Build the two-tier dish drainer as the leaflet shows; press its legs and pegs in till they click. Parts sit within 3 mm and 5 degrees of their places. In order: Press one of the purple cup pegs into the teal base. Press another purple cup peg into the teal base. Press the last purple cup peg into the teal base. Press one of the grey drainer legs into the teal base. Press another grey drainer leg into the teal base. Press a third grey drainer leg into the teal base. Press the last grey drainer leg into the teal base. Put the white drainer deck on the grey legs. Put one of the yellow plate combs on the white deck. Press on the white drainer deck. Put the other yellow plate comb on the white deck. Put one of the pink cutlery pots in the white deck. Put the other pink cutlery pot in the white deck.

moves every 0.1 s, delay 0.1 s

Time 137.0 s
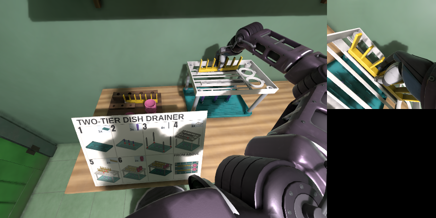C551 R570587388505600498484503599012t512524605i517549605m504548605r489546602l476545591e595546303

R498504499500499503500
R500504499500500504500
R500503499
R500503499
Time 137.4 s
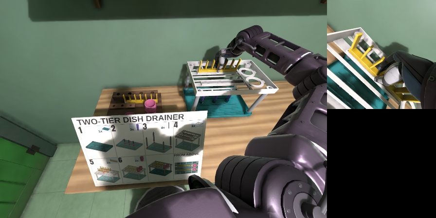C551 R570589388501600498483502599012t512524605i517549605m504548605r489546602l476545591e595547303

R499504499
R499499499
hold
Rt499514496
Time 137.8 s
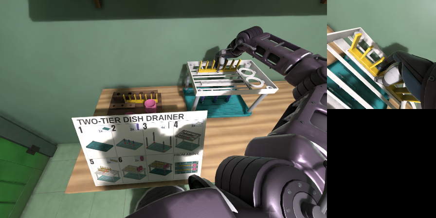C551 R570589388501600498483502599012t512524605i517548605m504548605r490546602l476545591e595547303

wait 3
Rt500510497i500495498m500498499r500499499
Rt500503500i500499500m500499500r500499500
Rt500499500i500501500m500501500r500501500l500501500
Rt500497500i500503500m500504500r500503500l500504500
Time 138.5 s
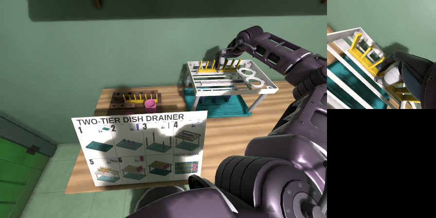C551 R570589388501600498483502599013t512523605i518549605m504548605r489546602l476545591e595547303

Rt500495499i500506500m500507500r500507500l500506500
Rt500495499i500508500m500512500r500511500l499511501
Rt500498500m500508500r500510500l500511501
Rt500501500l501509500
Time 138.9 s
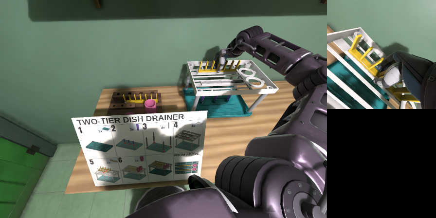C551 R570589388501600498483502599026t512518604i518556605m504557605r489555602l476554592e595547302

R500498499t500498500i500506501m500504500r500507500l501509500
R500493499r500505500
R499487499l500504500
R499478499i500501500
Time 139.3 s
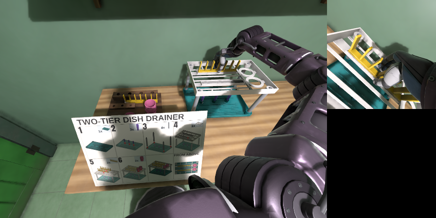C551 R570588388501600498483502599032t512517605i518562606m504561605r489562602l477564592e595547302

R498471498
R496468494500499500500
R492470488500497499500t501494500i500506500m500507500r500506500l500506500
R486471477501493497500t501482500i500518500m500519500r500517500l500517497
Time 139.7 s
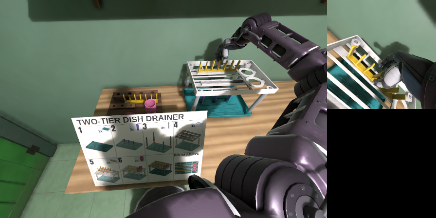C551 R570578387501600498483502599034t512516604i518563606m504562605r489563602l477565592e595545303

R478473468502489496500t500478500i500520500m500522500r500518500l500519495
R470476460502486495500r500514500
R463482457502484495500t500492499i500508499r500509500
R458490458502483494500
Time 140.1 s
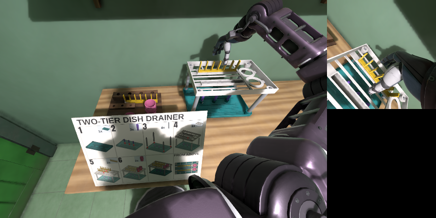C551 R563568377506600501471501596076t512495605i518583606m504584606r489582602l477584588e598545299

R455496460502483494500
R454501460502483494500
R456505458502483495500
R461511458502484495500
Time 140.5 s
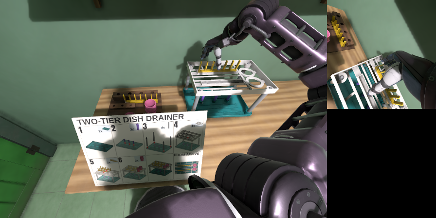C551 R545566359514599508448501585081t513492604i518587605m504586605r489586603l477585587e599546297

R467517460502485496500
R475520467501489497500
R482521474500492498500
R489518484
